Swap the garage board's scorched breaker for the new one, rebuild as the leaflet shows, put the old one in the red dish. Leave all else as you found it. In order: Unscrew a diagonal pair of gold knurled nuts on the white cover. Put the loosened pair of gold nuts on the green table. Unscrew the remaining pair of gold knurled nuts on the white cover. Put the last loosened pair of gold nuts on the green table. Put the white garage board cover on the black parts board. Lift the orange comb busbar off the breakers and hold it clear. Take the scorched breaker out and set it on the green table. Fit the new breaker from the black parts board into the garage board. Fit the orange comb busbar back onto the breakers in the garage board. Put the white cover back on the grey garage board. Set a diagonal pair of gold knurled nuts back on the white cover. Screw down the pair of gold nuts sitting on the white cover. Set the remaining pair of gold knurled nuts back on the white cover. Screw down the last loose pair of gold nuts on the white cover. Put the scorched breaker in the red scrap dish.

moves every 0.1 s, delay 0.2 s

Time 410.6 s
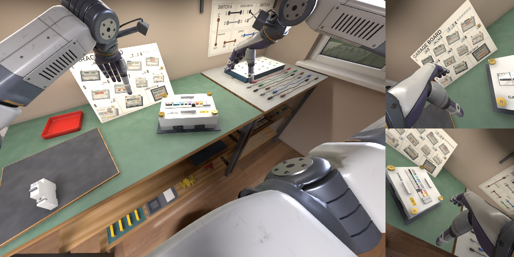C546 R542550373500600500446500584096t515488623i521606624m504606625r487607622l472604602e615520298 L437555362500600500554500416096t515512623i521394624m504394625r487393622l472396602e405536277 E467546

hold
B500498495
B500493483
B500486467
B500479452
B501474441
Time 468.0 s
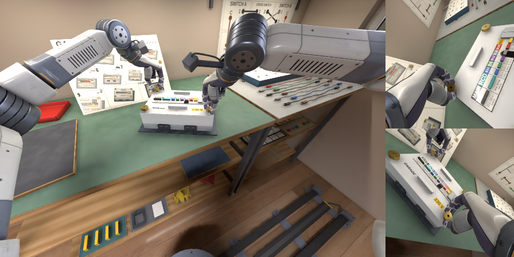C541 R513557346500600500459500591018t515530624i524563626m506563625r490540562l479540556e604521299 L458557388500600500457500410018t515470624i524438626m506437625r490460561l479460555e399530304 E498541

R500500501500447500500l500500498e498544518 L501500500500447499500e530479507
R500500501499446500500 L500500501499446500500l500499498
R501501500499443500500r500501498l500501498 L500500501499443500500r499499498
R500500500500440500500 L500500500499440500500e559492517
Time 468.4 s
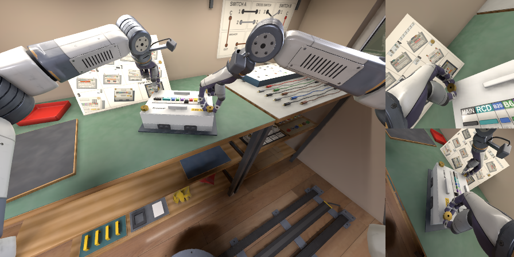C541 R513557346501600501412500548017t515530624i524563626m506563625r490540559l479540553e606532302 L458557388501600500521500402018t515470624i524438625m506437625r491459558l479459553e405523305 E498541

R500500500500439500500 L500500500500439501500
R500500500500454501500r500501499l500501499e464501520 L501499499500453501500r500498499
R499500500500477500500 L501501499499476500500
R500500500500494500500
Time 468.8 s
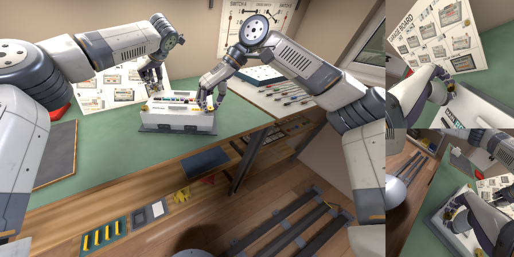C541 R513557346500600500405500468017t515530624i524563626m506563625r490541557l478541552e593541312 L458557389500600501586500449018t515471624i524438625m506438625r490459556l478458551e427520311 E498541

R500499499t502510497i498492497m500495498r499502499
R500500500
hold
Rt502512497
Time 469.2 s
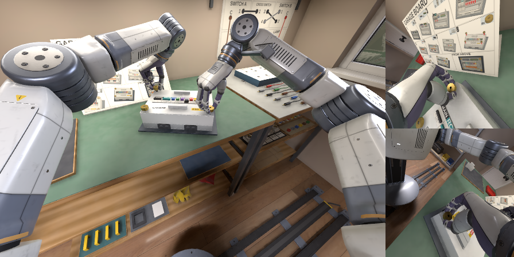C541 R513556346499600500414499449018t514530624i524563626m506563625r490542556l478542551e589540314 L458556388500600500595500469018t515470624i524438625m506437625r490457556l478458551e435521313 E498541

R500496500 L500495499
R500489500500501499500 L500489500500501500500
R502485501500506499500 L499485499500506500500
R504485502500514500500 L496486497500515500500
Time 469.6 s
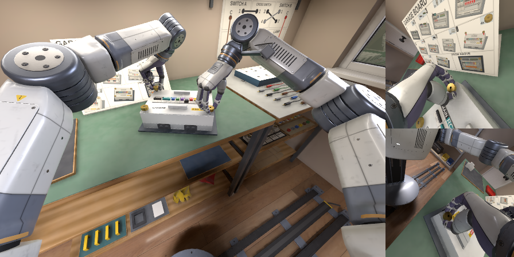C541 R513556346500600500414500449018t515529624i524563626m506562625r490543556l478542551e588539314 L458555388500600500595500468018t515470624i524438625m506437625r490457556l478458551e436520312 E498541

R512490505500523500500e522493488 L490489493500523500500t501484496e461488489
R520494509501529500500e531494483 L482494489500528500500e446490484
R527498512501533500500e535497479 L476498485500532500500e436497479
R530501514500536500500e535499477 L473500482500536499500e434503475
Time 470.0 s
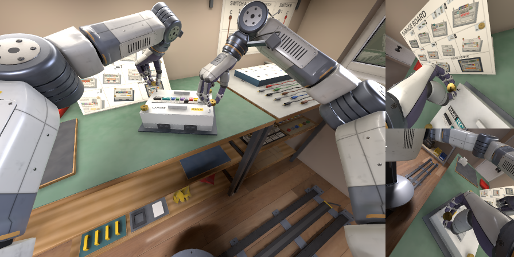C541 R517551348501600500404500471018t515529624i524563625m506562625r490543556l478542551e596537309 L456550386500600500585500447018t514470624i524438625m506437625r490457556l478458551e422516308 E498541

R529504514500538500500e533499476 L473501482500538499500e437509472
R526508512500539500500e530499476 L475503483500538500500e443514472
R521514510500539500500e526500477 L478507485500538500500e450519474
R515520507500538500500t501512497i499492498m500495498e521500480 L481512488500538500500e458522476
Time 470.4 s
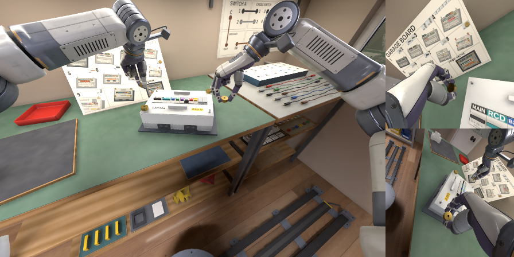C541 R527551353500600500401501516018t515529624i524563625m506562625r490543556l478542551e606536302 L446550380500600500553500415018t514470625i524438625m506437625r490457556l478458551e402518300 E498541

R509526505500538500500t501514497i499491498m500494498 L485517490500538499500e465525479
R505530503501539500500t501516496m500493497 L488521493500538499500e473526484
R502532501501533500500i498490497 L492525495500538500500e480526489
R500533500500524501500t502516495 L495529497500538500500e487526495
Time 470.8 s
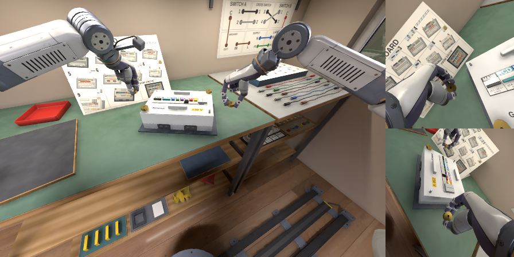C541 R534561356500600500429501570018t514529625i524562626m506562625r490543556l478542551e616536293 L438556374500600500494500400018t514470625i524438625m506437625r490457556l478458551e381529289 E498541

R500529500500514500500 L498530499500532500500e492523498
R500524500500507500500t502511497i499493498m500495498 L499531500500523500500e496519501
R500517500 L501527500500513500500e497514500
R500513500 L500522500
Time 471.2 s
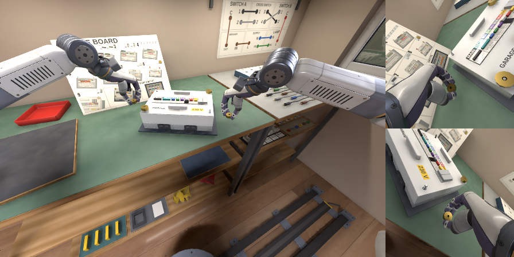C541 R535572356500600500453500588018t514530625i524562626m506562625r490543556l478542551e617538293 L436566373500600500452500412018t514470625i524438625m506437625r490457556l478458551e377537287 E498541

R500509499t502512497 L500517500
L500513500500500500500
L500508500
R500501500
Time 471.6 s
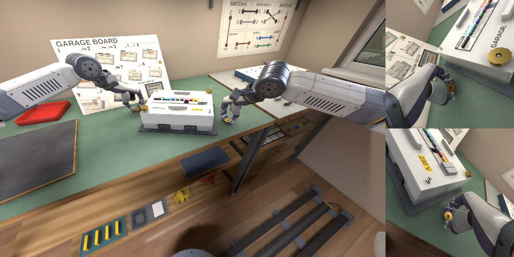C541 R535578356500600500454500589018t514529625i524562626m506562625r490543556l478542551e617540292 L436577374500600500442500419018t514470625i524438625m506437625r490457556l478458551e376542287 E498541

hold
hold
Rt502509498i499495498m500497499 L500500500t501488497i499507499m500504499
Rt500503500i500498500m500499500 Lt500497499i500502499m500501499
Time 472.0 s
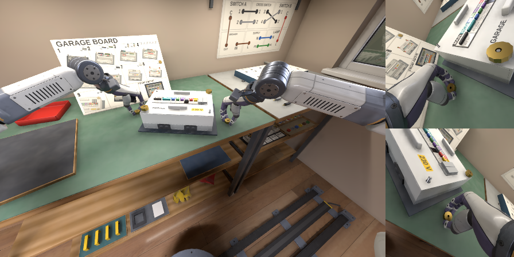C541 R535578356500600500454500589018t514529625i524562626m506562625r490543556l478542551e617540293 L436578374500600500442500419018t514470625i524438625m506437625r490457556l478458551e376543287 E498541

Rt500499500i500501500m500501500 Lt500501500i500499500m500499500
Rt500496500i500503500m500503500 Lt500504500i500497500m500497500
Rt500495500i500507500m500505500 Lt500505500i500494500m500495500
Rt501489499i500513499m500512499r500499502l500499501 Lt501510500i499489500m500489500r500501502l500500503
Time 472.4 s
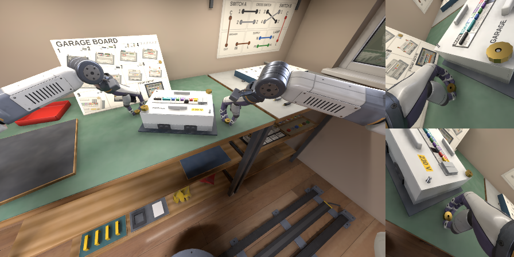C541 R535578356500600500454500589020t514528625i525563626m506563625r490543556l478542551e617540293 L436578374500600500442500419020t514472625i524437625m506436625r490457556l478458551e376543287 E498541

Rt501489499i499513499m500508500r500498506l501498505 Lt501507500i500492500m500492500r500502506l500501504
Rt501491499i499510499r500498505l500498504 Lt501504500m500496500r500502505l501502506
Rt501495500i499501500r500497505l501498506 Lr500503504l500501503
Rt500501500i500500501m500501500r500499506l501499505 Lt500499500r500502504
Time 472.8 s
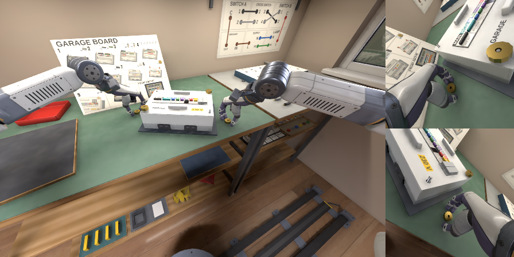C541 R535578356500600500454500589042t515518624i524576625m506574625r490541559l478540554e617540293 L436578373500600500442500419039t515480625i524427626m506426625r490459559l478459554e376542287 E498541

Rt500510500i500497500m500498500r500500504l501500503 Ll500500502
Rt501516499i500495500m500495499r500501499l500501499
Rt501518497i499493499m500493498l501500497 Lr500499501
Rt501513497i499493499m500494498r500500497l501500497 Lr500499501
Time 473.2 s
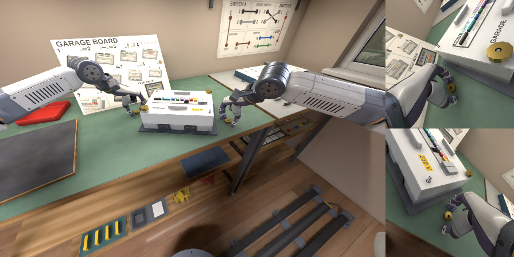C541 R535578356500600500454500589042t515518624i524577625m506574625r490540565l479539559e617540293 L436578374500600500442500419038t515480625i524427626m506427625r490461564l478460557e376542287 E498541

R500498500t499491501i500501500m500504501r500500502l500500502 L500498500r500499501l500501501
R500490500t499485503i501503501m500506502r500500502l500500502 L500490500r500499501
R500479500500501500500t499485503 L500478500500501500500r500500501
R500465500500506500500t500495501r500500502l500500502 L500463500500506500500l501500501
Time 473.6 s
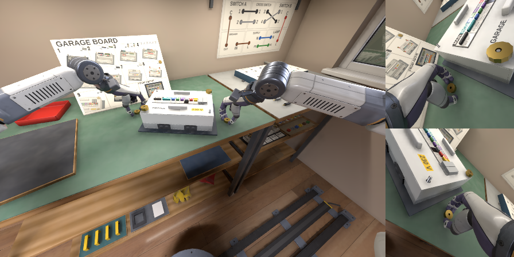C541 R535578356500600500454500589023t516532622i523570625m506569624r490540563l479539556e617540293 L436578373500600500442500419038t515480625i524427626m506427625r490460565l478460559e376542287 E498541

R500457500500513500500m501500500 L500453499500513500500
R498454502500525500500m500499500 L503451497500522500500e514483511
R496457505500535500500e474464512 L506455493500529500500e517484514
R492464511500539499500t500501500e465463517 L512465487500532500500e517488514
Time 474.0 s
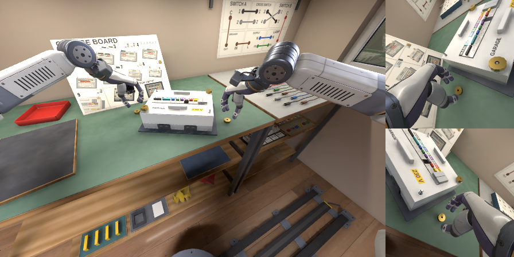C541 R535563356500600500466500594039t515519625i524573626m506574625r490540566l479539560e613532295 L436562373500600500432500427038t515480625i524427626m506427625r490460566l479461560e380537290 E498541

R488473518500540499500e456467521 L518476479500532500500
R482483526500540500500e446473525 L526486470500532500500
R477490533500540500500e438478526 L530493465500532500500
R474495537500540499500e430483525 L530497465499529500500
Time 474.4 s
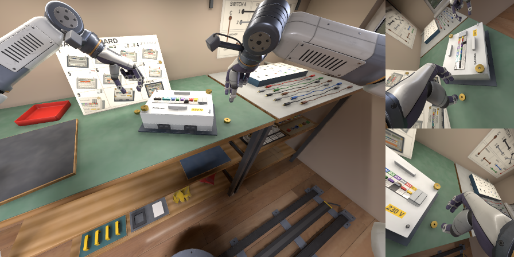C541 R531549362500600500521500598038t515520625i524573626m506573625r490540566l479539560e596518303 L442548366500600500407500464038t515480625i524427626m506427625r490460566l479461560e385533295 E498541

R474498537500538499500e425484519 L526499470499525500500
R477500533500533499500e430490512 L518500478499518500500
R481499527501527500500 L512499485500511500500
R486499519501520500500 L506499493500505500500
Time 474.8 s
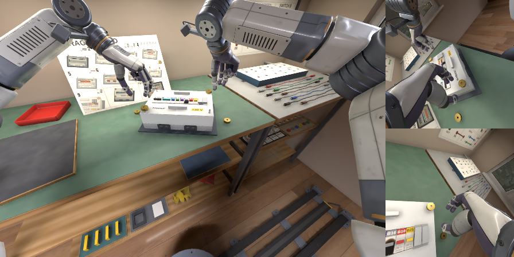C541 R522547375500600499565501576038t515520625i524573626m506573625r490540566l479539560e574513310 L452547354500600500400500499038t515480625i524427626m506427625r490460566l479461560e387534297 E498541

R492500512501513500500
R497500507
hold
R500500500500500500500
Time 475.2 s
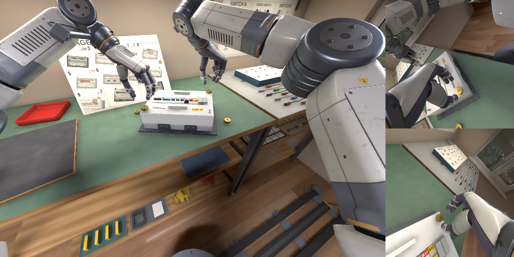C541 R516547383500600500586500552038t515520625i524573626m506573625r490540566l479539560e553514313 L455547350500600500400500509038t515480625i524427626m506427625r490460566l479461560e389534298 E498541

hold
hold
R500500500
hold
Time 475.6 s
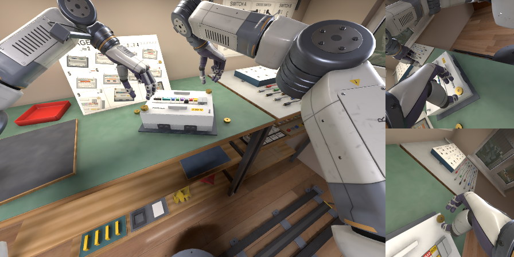C541 R516547384500600500586500551038t515520625i524573626m506573625r490540566l479539560e552514313 L455547350500600500400500509038t515480625i524427626m506427625r490460566l479461560e388534298 E498541

hold
R500501500t500502500i500498500m500498500 L500501500500501500500t500498500i500502500m500501500
R500508500t500504499m500498499l500500499 L500505500500505500500t500496500i500503500
R501516501t500510498i499495499m500496499r500500498l500500498 L500509500500509500500t501491498i499505499m500503499r500499498l500500498
R501521501t500504499i500498499m500498499r500501500l501500500 L500514500500514500500t500497499i500502499m500501500r500499500l500500499
R501522501t500507499i500496499m500496499r500500498l501500499 L500517500500518500500t500501500m500502500
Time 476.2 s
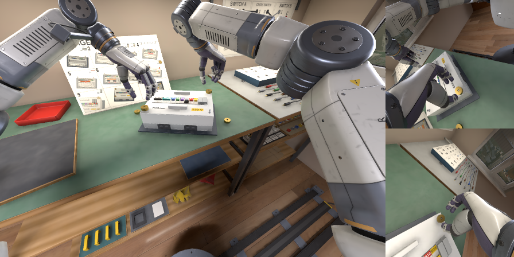C541 R516548384500600500586500551035t515522625i524572626m506572625r490540566l478539560e553515313 L455547350500600500401500512035t515478625i524428626m506427625r490460566l479461560e389534298 E498541

R500518500t500496501i500501501m500501501r500500501l500500501 L500517500500516500500i500499501r500500501l500500501
R500513500i500501501 L501514500500512500500i500499501
R500506500 L500512500
R500502500 L500510499500502500500
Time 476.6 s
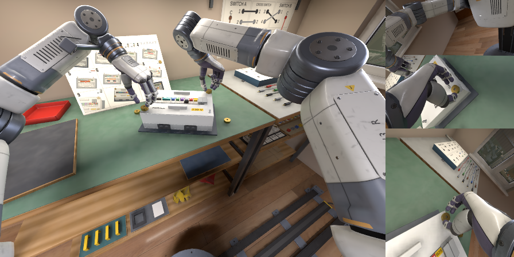C541 R516557384500600500586500552027t515527624i524569625m506569625r490540565l479539559e556519315 L455555350500600500406500535031t515476624i524430625m506430625r490459566l479461559e392539302 E498541

L499507499
L500503500
hold
hold
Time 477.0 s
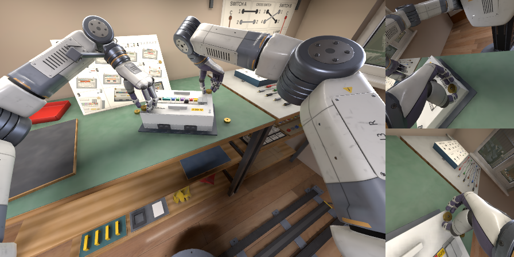C541 R516558384500600500586500551031t515524624i524570626m506570625r490540566l478539560e556519315 L455558350500600500408500538031t515476624i524430626m506430625r490459566l479461560e392540302 E498541

hold
Rt500505500i500494500m500495500 Lt500495500i500506499m500504500
hold
Ri500494500m500495500 Li500506500m500504500
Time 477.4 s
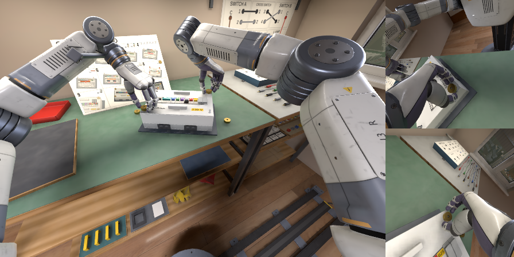C541 R516558384500600500586500551031t515524624i524570626m506570625r490540566l478539560e556519315 L455558350500600500408500538031t515476624i524430626m506430625r490459566l479461560e392540302 E498541

Rt500504500i500494500m500494500 Lt500499500i500504500m500504500
Rt500499500i500496500m500495500 L500499500t500501500i500504500m500504500
Rt499500500i500498500m500499500 Li500505500m500504500
Rt500507498i499496498m500498498r500500499l501500499 Li500499500m500504500
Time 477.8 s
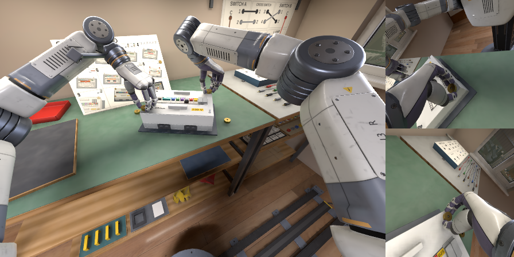C541 R516558384500600500586500551021t515528625i524563626m506564626r490540566l478539560e556519315 L455558350500600500408500538022t515473624i524437625m506436625r490459566l479461560e392540302 E498541

Rt501514496i499494497m500496497r500500497l501500497 Lt500499500i500501500m501500500
Rt502517495i499492497m500493497 Lt501493499i499503499m500502499r500500499l500500499
Rr500500497 Lt501488497i499507498m500504498r500500497l500500497
R500499500500499500500r500500497l501500498 Lt501490497i499506498l501500497
R500499500500498500500i498492498l501500498 L500500500500498500500t501490497i499506498m500505498r500500497
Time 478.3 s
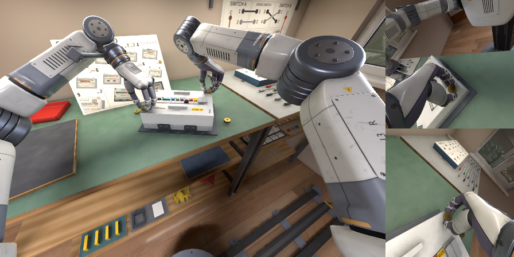C541 R516558384500600500586500552019t515529624i524562625m506563625r490540563l479539557e556519315 L455558350500600500408500538021t515473624i524437626m506437625r490459566l479461559e392540302 E498541

R500499500500493500500t501510498i499494499m500495499r500500497l500500498 L500500500500493500500r500500497l501499498e494497495
R500499500500486500500m500495498r500500497l500500498 L500500500500486500500l501500498
R500500500500472500500i499494498l500500498e529494495 L500500500500472500500t501489497r500500497l500500498
R500500500500456500500r500501498l500501498 L499500500500455500500t501488497i499506498r500500497l500500498
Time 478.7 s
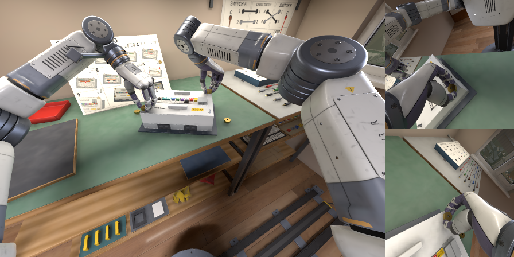C541 R516558384500600500583500555019t515529624i524562626m506563625r490540561l479539555e557519315 L455558350500600500406500534019t515471624i524438625m506438625r490459562l479460556e391540301 E498541

R500500500500446500500 L499499499500445500500m500505498l500500498e469492468
R500500500500444501500t500511497r500501498l500501498 L500500500500444500500t502488497i499507498m500506498r499499497l500499498
R500500500500444501500t500514496i499493498m500495498r500501499e546516492 L500500500500445500500t503486497i498508498m499508497l500499498
R500500500500446501500t501515496i498492498m500494498l500501499 L500500500501446500500
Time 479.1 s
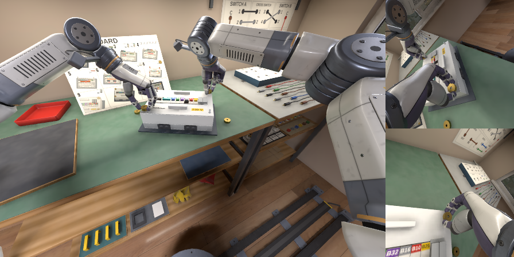C541 R516558384501600499532500595018t516529624i524562625m506563625r490541558l479540552e578520312 L455558350499600499405499469018t514471624i524438625m506437625r491460559l479460553e378537289 E498541

R500500500500447501500r499501499 L500500500501447500500r500499499l500499499
R500500500500447501500r499501499 L500500500500447499500m500507497e507477498
R500500501500447500500t500510497i499494498m500496498r499501499 L500500500500447499500
R500499501500448500500t500512497i499493498m500495498r500501499 L500500500500447500500i499509497r500499499
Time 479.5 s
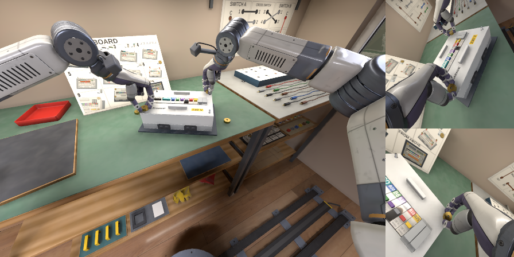C541 R516558384500600499466501594018t516530624i524562626m506563625r490541557l478541551e588527311 L455558350499600500444500417018t514470624i524438626m506437625r490459557l478459552e376532285 E498541

R500500501500448500500t499514496i499492498m500494498 L500500500500447500500e530474519
R500500500501449500500t499515495i499492497 L500500500499449500500
R500500500501455500500r500501500 L500500499500455500500
R499500500500461500500 L500500499500461501500e532481515
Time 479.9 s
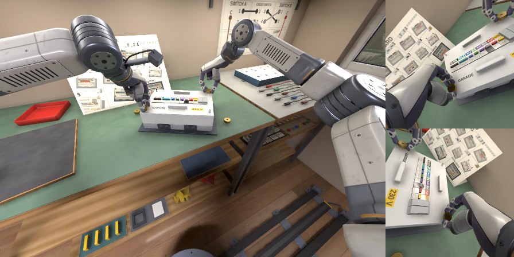C541 R516558384500600499411501546018t517529624i524562626m506562625r490542556l478542551e585536315 L455558350501600500516500401018t514470624i524438626m506437625r490458556l478458551e384521289 E498541

R499500500500466499500 L500500499499466501500e530475508
R500499500500478499500 L500500499499479500500
hold
hold
